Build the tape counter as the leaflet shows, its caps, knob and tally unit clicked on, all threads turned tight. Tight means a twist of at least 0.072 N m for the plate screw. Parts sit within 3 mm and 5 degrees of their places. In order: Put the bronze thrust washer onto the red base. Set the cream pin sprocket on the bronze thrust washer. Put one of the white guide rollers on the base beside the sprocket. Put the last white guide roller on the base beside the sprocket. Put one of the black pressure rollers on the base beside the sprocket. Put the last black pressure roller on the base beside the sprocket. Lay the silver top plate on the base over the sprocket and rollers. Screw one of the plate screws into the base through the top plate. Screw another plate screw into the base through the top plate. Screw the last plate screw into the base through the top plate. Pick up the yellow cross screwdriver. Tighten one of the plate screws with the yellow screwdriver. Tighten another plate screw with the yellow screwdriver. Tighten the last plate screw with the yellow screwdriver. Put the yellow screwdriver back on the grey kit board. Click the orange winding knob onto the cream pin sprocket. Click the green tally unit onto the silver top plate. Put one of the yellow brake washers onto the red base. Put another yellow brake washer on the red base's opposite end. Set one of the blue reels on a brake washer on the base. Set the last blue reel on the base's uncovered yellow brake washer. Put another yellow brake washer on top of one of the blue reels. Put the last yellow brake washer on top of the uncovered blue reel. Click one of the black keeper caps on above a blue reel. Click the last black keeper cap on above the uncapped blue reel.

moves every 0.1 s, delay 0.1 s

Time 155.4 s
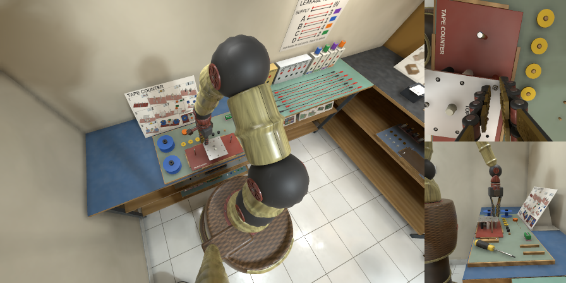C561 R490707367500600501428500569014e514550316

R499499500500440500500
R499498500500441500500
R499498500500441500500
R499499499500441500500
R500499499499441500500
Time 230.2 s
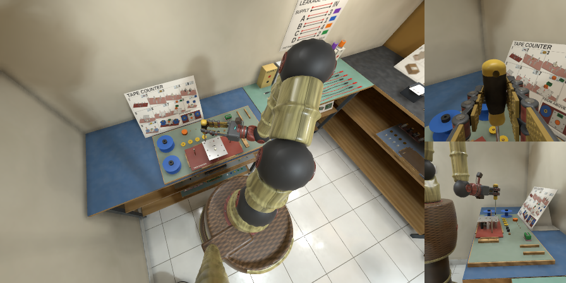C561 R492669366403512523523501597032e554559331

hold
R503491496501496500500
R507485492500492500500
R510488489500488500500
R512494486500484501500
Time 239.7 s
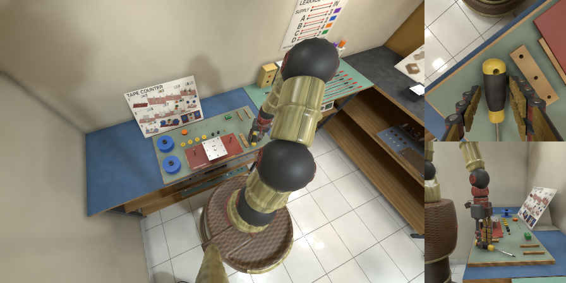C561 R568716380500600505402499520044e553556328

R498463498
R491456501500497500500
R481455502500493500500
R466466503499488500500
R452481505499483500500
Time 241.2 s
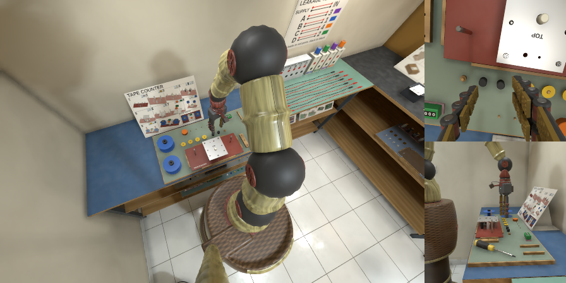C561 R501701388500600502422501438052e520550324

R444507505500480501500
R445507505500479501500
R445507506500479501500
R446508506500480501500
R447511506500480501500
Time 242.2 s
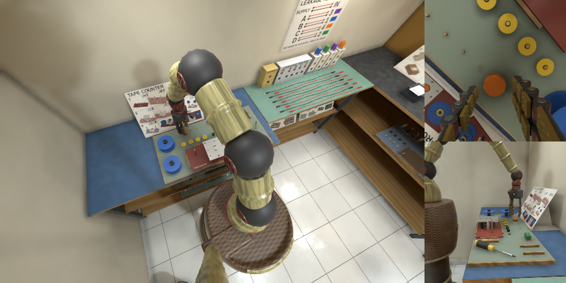C561 R455714393500600500470500405052e494567333

R501499499
hold
hold
hold
R501498501
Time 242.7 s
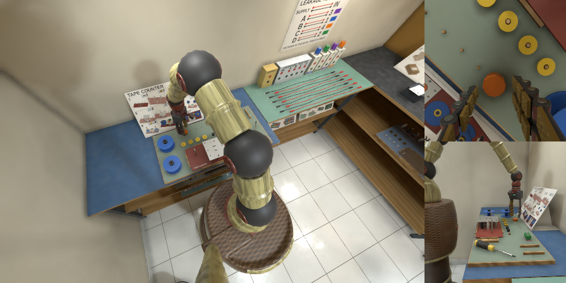C561 R455714393500600501470501405052e494567334

R502498501
hold
hold
hold
R502507499
R502516499500499500500
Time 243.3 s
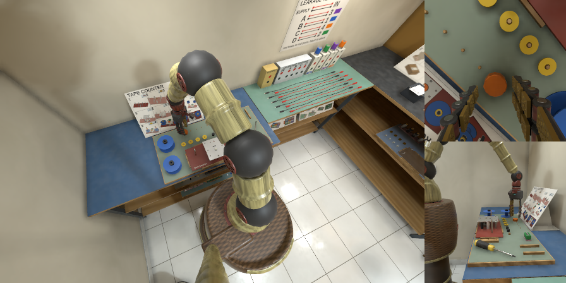C561 R455714394500600501470501405052e494568334

R502517500
R501512501
R501505499
hold
R501498499
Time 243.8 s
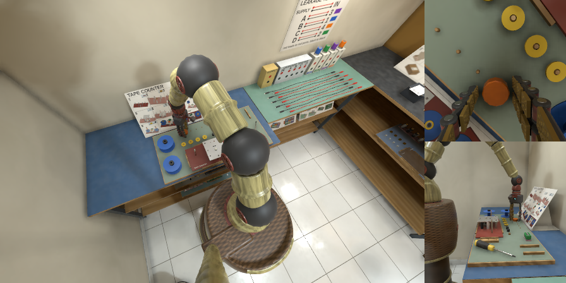C561 R455721393500600500470500404052e492572336

R501499500500500500460
R501499500500500500460
R501498500500500500460
hold
hold
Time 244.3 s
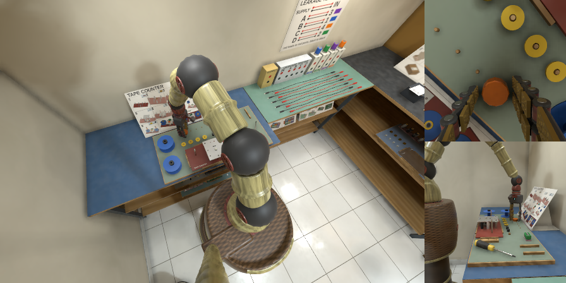C561 R455721394500600500470500404052e492572337

R502499499500500500460
R502499499500500500460
R501499499500500500490
R501499499500500500490
R501499499500500500490
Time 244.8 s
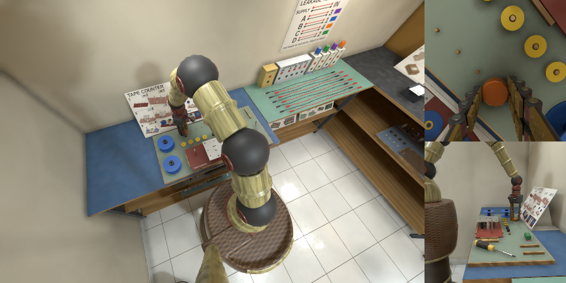C561 R455721394500600500470501404038e492572337

hold
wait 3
R501493500
R501487499
R502480499
R506477496500502500500
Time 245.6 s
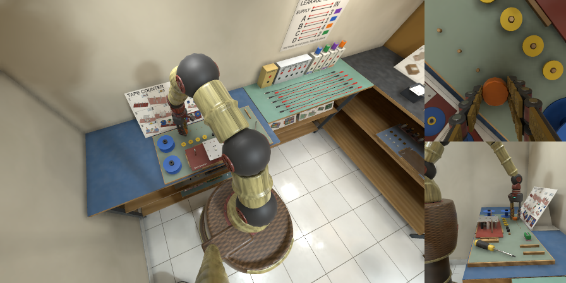C561 R455717393500600501470501404038e493569335

R515472490500507501500
R526472481500513500500
R534477476500516500500
R537485473499517500500
R537490472499518499500
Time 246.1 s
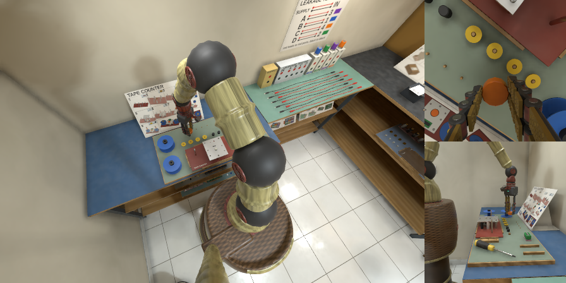C561 R469705383499600501449501414038e503556325

R537491473499519499500
R538492472499518499500
R538491472499518499500
R538492471499518500500
R538492472499518500500
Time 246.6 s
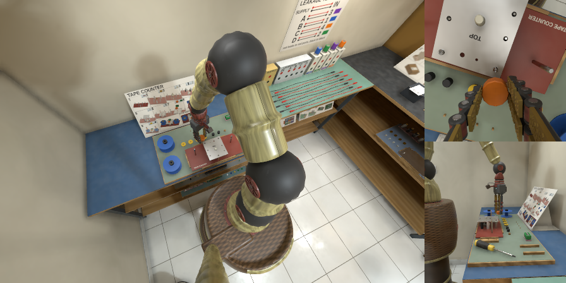C561 R489702368499600501423500437038e515547314

R537493472499518499500
R535496474499517499500
R528501479500514499500
R520505485500510499500
R510504492
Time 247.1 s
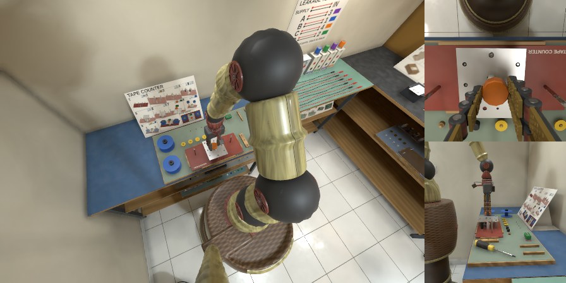C561 R504701357500600500408500461037e522543307

hold
hold
R501500500501500501500
R501502500
R501503500501500501500
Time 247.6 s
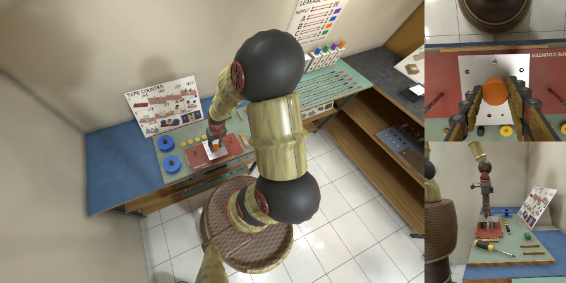C561 R505703356499600501408500462037e523543307

R501503500
R501504499
R501505499
R501506500
R501506499
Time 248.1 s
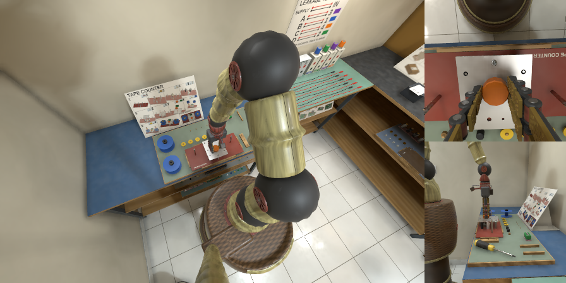C561 R505706356499600501408500461037e522545309

R501508499
R501510499
R501510499
R501509499
R501505499
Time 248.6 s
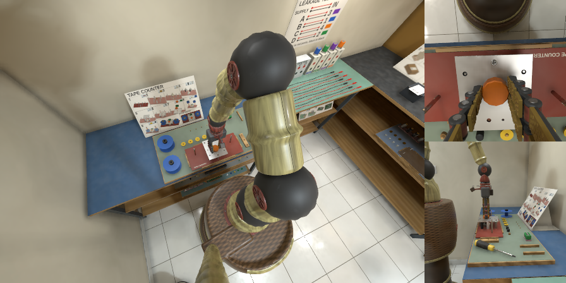C561 R505706357499600501408499461038e521545311

R501500499
R501499499
hold
hold
R501499499500500501514
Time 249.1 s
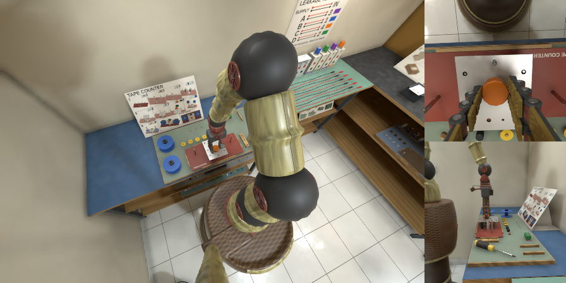C561 R505706356499600501408500461037e522545309

hold
hold
hold
hold
hold
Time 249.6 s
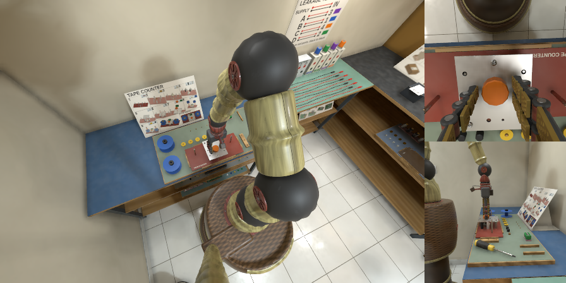C561 R505706356498600501408499461052e522545309

R501495499
R501489499
R502484502500500500503
R503481506
R506485516
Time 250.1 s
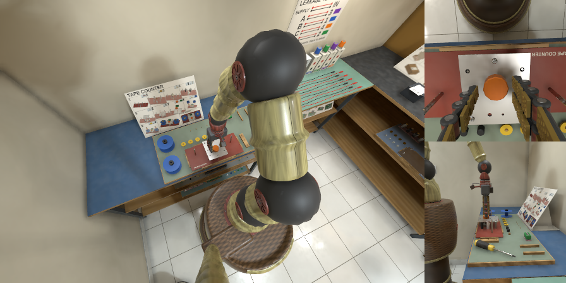C561 R506700357498600501408499461052e524542305

R511493531
R515500543
R517505548500500499500
R518507548
R518507547
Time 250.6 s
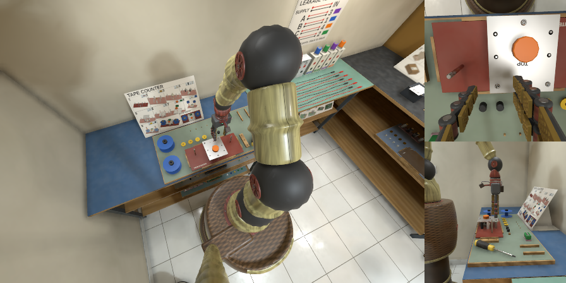C561 R513701379499600500408499461055e526547319

R517507547
R517508547
R517508547501500499500
R517508548
R516509546
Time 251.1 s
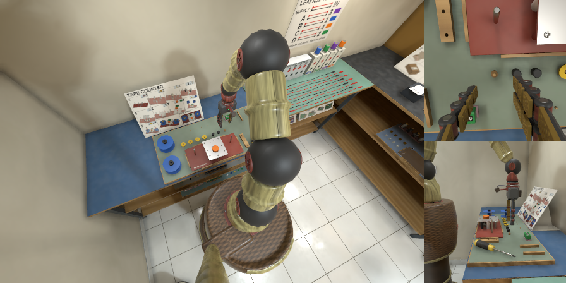C561 R522706406499600500408499461055e529558337

R515509545
R513509538
R510508527501500499500
R505506514
R501501504
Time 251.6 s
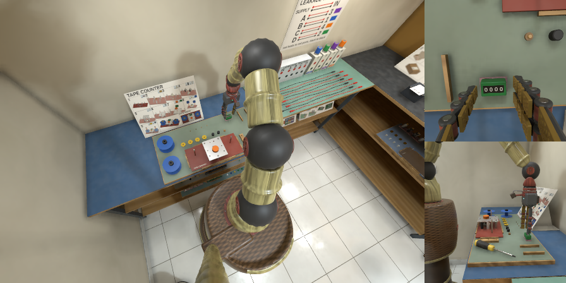C561 R528711423500600499408499461055e532569348

R499498500
hold
hold
hold
hold
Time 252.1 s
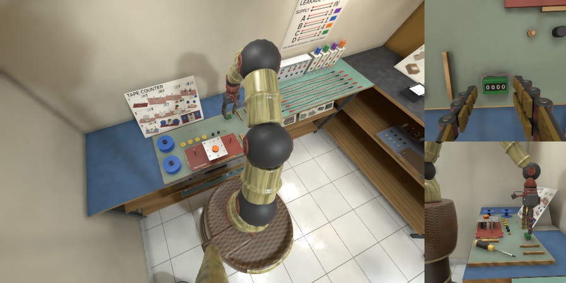C561 R528711424500600500408500461055e532569348

R499498498
hold
R499498498
hold
hold
R500507499
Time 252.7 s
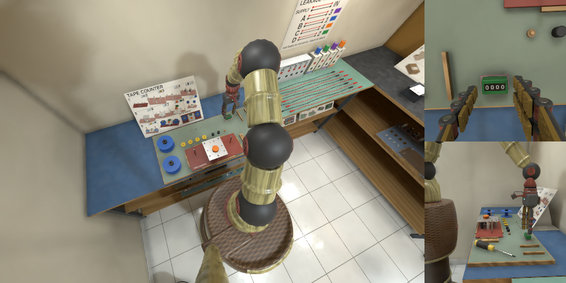C561 R528711424500600500408500461055e532569348

R500515499
R500517498
R499512499
R499506498
hold
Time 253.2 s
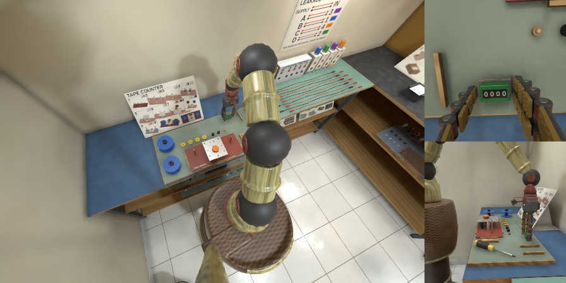C561 R528719423500600500408500461055e532574351

hold
R500498498500500500460
R500499499500500500460
R500499499500500500460
R500498499
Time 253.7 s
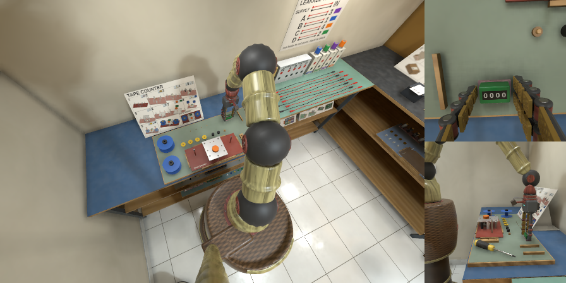C561 R528719424500600500408500461051e532574352

R500497499501500500460
R500497499501500500460
R499498498500500500490
R499499498500500500490
R500499499500500500490
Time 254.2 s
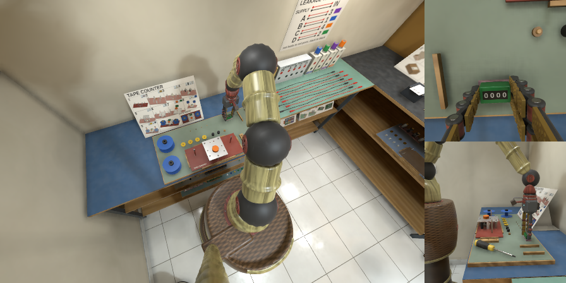C561 R528719424500600500408500461043e532573351

R500498499
hold
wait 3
R500493499
R499488498
R497485494
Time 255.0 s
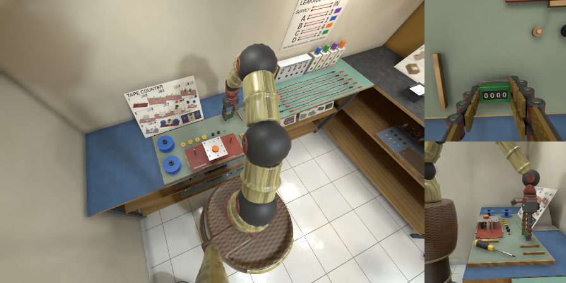C561 R528717424500600501408500461043e532572350

R494485487
R487484475
R481484463
R478484456
R476484453
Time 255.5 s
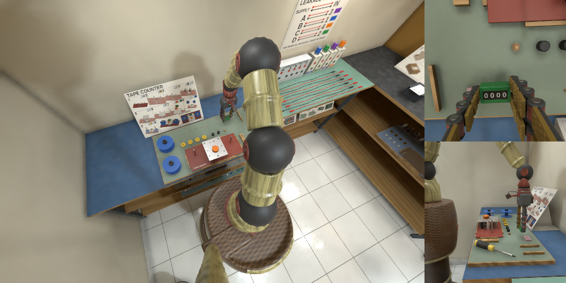C561 R521710411500600501408501461043e528561339

R476485452
R476486452499501500500
R476486453
R476486454
R477488455
